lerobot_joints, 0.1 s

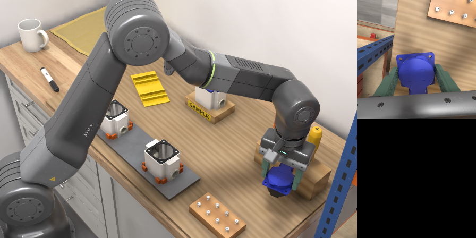R joints 25 43 70 0 66 137, 548 -303 131, 0 0 -100, -31 95 -1, 64. Torso joints 486. Base. Camera -132 -709 991, 49 56 -67, 75 -66 1
{"j1.pos": 25.2, "j2.pos": 43.2, "j3.pos": 70.4, "j4.pos": -0.2, "j5.pos": 66.1, "j6.pos": 137.0, "grip.pos": 59, "t1.pos": 486.5, "forward.pos": 0.0, "left.pos": 0.0, "turn_left.pos": 0.0}

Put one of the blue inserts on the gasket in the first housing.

{"j1.pos": 24.0, "j2.pos": 41.4, "j3.pos": 72.7, "j4.pos": 0.0, "j5.pos": 66.0, "j6.pos": 123.1, "grip.pos": 53, "t1.pos": 486.6, "forward.pos": 0.0, "left.pos": 0.0, "turn_left.pos": 0.0}
